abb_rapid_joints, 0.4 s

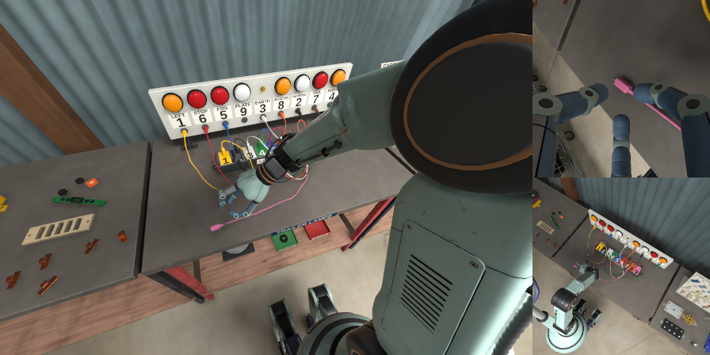R joints -3 7 124 -116 -51 -134, 373 198 86, 7 71 -70, 2 -70 -71, 29, tips 0 -23 147, 20 11 147, -20 12 146. Torso joints 160. Base. Head -18 50. Camera 54 186 567, 61 -20 -76, -31 -95 0
MoveAbsJ [-3.0,6.7,124.2,-116.4,-51.5,-134.4], vmax, fine, tool0;
g_MoveTo 29.2;
Set_thumb [0.0,-22.6,146.7];
Set_index [19.6,11.1,146.8];
Set_middle [-19.6,11.5,146.4];
Set_torso [160.5];
Set_base [0.0,0.0,0.0];
Set_head [-18.3,49.7];

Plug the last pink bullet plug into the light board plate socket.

MoveAbsJ [-3.1,13.8,122.2,-117.6,-55.7,-138.7], vmax, fine, tool0;
g_MoveTo 29.3;
Set_thumb [0.0,-22.0,146.6];
Set_index [19.5,11.3,146.1];
Set_middle [-19.6,11.6,146.3];
Set_base [0.1,0.0,0.0];
Set_head [-18.2,49.6];
